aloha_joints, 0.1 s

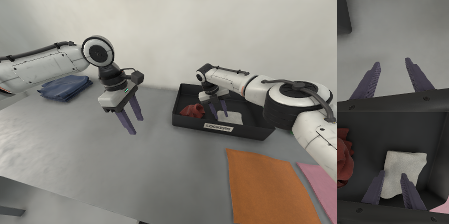R joints 91 2 -113 34 86 -97 37, 611 -233 48, -6 -50 -86, -11 -85 51, 38. L joints 94 47 -81 109 101 -93 -33, 425 160 143, -2 -15 -99, -99 12 0, 60. Torso joints 300. Base. Head 6 43. Camera 153 8 474, 73 7 -68, 10 -100 0
[1.643, 0.812, -1.420, 1.895, 1.769, -1.619, -0.584, 0.47, 1.591, 0.031, -1.967, 0.585, 1.493, -1.701, 0.654, 0.30, 0.300, 0.000, 0.000, 0.000, 0.099, 0.750]

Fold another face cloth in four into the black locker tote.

[1.642, 0.812, -1.420, 1.895, 1.769, -1.619, -0.585, 0.47, 1.617, 0.047, -1.943, 0.617, 1.504, -1.710, 0.664, 0.30, 0.300, 0.000, 0.000, 0.000, 0.101, 0.749]
